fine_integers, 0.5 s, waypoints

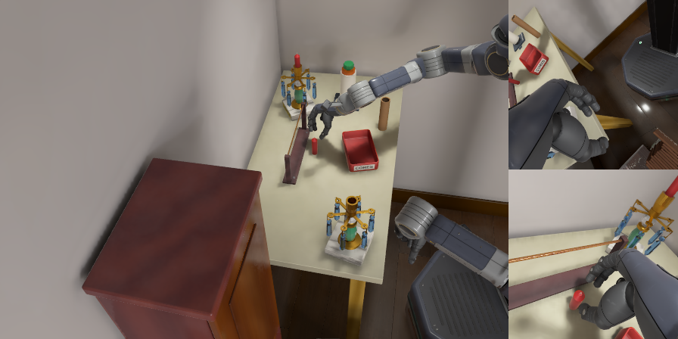R 572 -356 95, 28 14 -95, 46 -89 0, 32, tips 15 23 124, 24 71 125, 6 71 125, -10 40 66, -21 39 60. L 404 169 142, 8 19 -98, 37 91 21, 40, tips 15 -19 124, 23 -74 125, 6 -74 125, -10 -40 66, -21 -39 60. Base. Camera 724 829 1215, 5 -68 -73, -99 5 -11
57225,-35606,9489,-29477,-7183,-4714,3243,1516,2332,12414,2376,7077,12525,632,7074,12489,-971,4022,6598,-2124,3905,5977,40367,16870,14202,5918,30236,3193,4035,1470,-1872,12429,2348,-7416,12514,581,-7397,12504,-970,-4016,6601,-2104,-3883,5968,0,0,0

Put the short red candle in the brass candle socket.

58311,-35017,5790,-29475,-7184,-4714,3282,1532,2318,12415,2380,7084,12523,633,7082,12485,-973,4021,6665,-2097,3904,6034,40372,16860,14200,5918,30234,3191,4050,1465,-1844,12429,2349,-7483,12518,579,-7404,12501,-975,-4022,6598,-2081,-3876,5973,1,-1,1
